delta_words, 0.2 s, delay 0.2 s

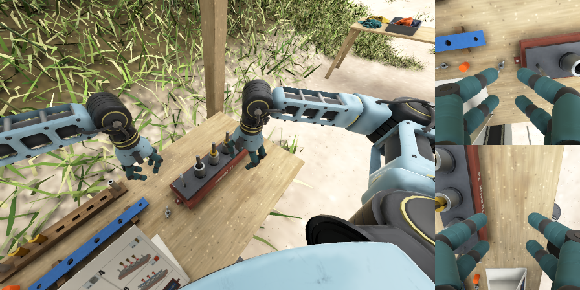R 87 427 301, 0 100 0, 73 0 -69, 44, tips 19 -30 131, 19 31 131, -19 31 131, -19 -30 131. L -220 428 255, 0 100 0, 78 0 62, 19, tips 19 18 131, 19 -18 131, -19 -18 131, -19 17 131. Base. Camera 676, 0 77 64, 100 0 0

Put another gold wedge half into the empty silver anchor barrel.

R near 1 tipaway 0 close 1t500500500i500500500m500501500r500500500 L left 31 down 10 near 13 cw 7 open 14t500508500i500493500m500493500r500508500 B500500500
